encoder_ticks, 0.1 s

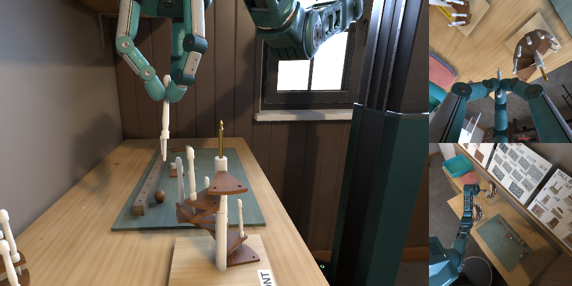R joints -49 64 64 -15 -83 -148, 517 486 316, 4 22 -97, -95 -28 -10, 1, tips 0 -10 151, 6 3 152, -8 5 152. Torso joints 721. Base. Camera 473 779 337, -3 -96 -28, -100 3 -1
1492,2779,2776,1882,1100,361,1,0,-10,151,6,3,152,-8,5,152,721,0,0,2048

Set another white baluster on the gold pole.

1448,2806,2713,1860,1082,321,0,0,-3,148,-3,-3,147,2,-3,146,721,0,0,2048
